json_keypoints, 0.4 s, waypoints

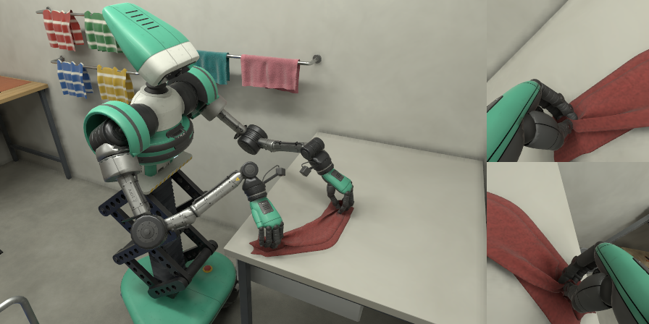R 523 -124 218, 2 -1 -100, 82 -57 2, 0, tips 12 50 120, 22 55 125, 4 60 126, -13 52 122, -28 54 110. L 660 112 216, 1 0 -100, -100 9 -1, 0, tips 12 -50 120, 22 -58 126, 4 -60 126, -12 -52 122, -27 -53 109. Base. Camera 844 -901 976, -40 77 -50, 89 45 -4
{"right": {"points": [521.4, -122.6, 338.2, 515.0, -118.1, 218.1, 531.4, -129.6, 218.4], "thumb": [12.0, 49.9, 119.5], "index": [21.5, 54.6, 124.5], "middle": [4.2, 59.7, 125.7], "ring": [-12.6, 51.7, 122.0], "little": [-27.6, 53.6, 109.7]}, "left": {"points": [658.4, 111.8, 335.6, 650.1, 113.2, 215.5, 670.1, 111.5, 215.8], "thumb": [12.2, -50.2, 119.6], "index": [22.2, -57.7, 125.6], "middle": [3.6, -59.7, 126.2], "ring": [-12.3, -51.9, 122.1], "little": [-27.0, -53.2, 109.3]}, "base": [0.0, 0.0, 0.000]}

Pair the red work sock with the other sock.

{"right": {"points": [521.5, -122.6, 338.0, 509.1, -114.0, 217.7, 537.5, -133.8, 218.4], "thumb": [15.6, 29.8, 125.0], "index": [21.1, 61.3, 125.8], "middle": [4.0, 60.2, 124.9], "ring": [-12.6, 60.5, 121.5], "little": [-27.5, 62.3, 109.1]}, "left": {"points": [658.6, 111.9, 334.7, 643.1, 114.0, 214.5, 677.4, 110.9, 214.9], "thumb": [15.9, -30.3, 125.1], "index": [20.6, -60.5, 125.1], "middle": [4.3, -60.3, 125.2], "ring": [-12.3, -60.7, 121.6], "little": [-27.2, -61.5, 109.3]}}
